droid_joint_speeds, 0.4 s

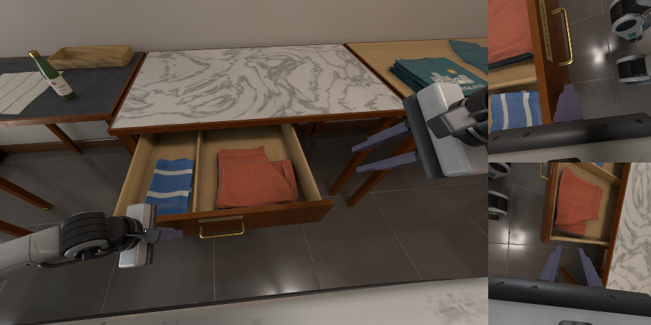R joints 68 89 -53 140 -91 77 -40, 377 -283 325, 41 18 -90, 91 1 42, 34. L joints 34 65 -72 131 -137 57 -23, 335 175 71, 25 -31 -92, -97 -1 -26, 0. Torso joints 319. Base. Head -5 52. Camera 145 -7 636, 61 -5 -79, -9 -100 0

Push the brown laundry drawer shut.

[0.00, 0.00, 0.00, 0.00, 0.00, 0.00, 0.00, 0.73, 0.02, -0.03, 0.02, -0.06, -0.02, -0.02, -0.01, 1.00, 0.000, 0.000, 0.000, 0.000, 0.00, 0.00]
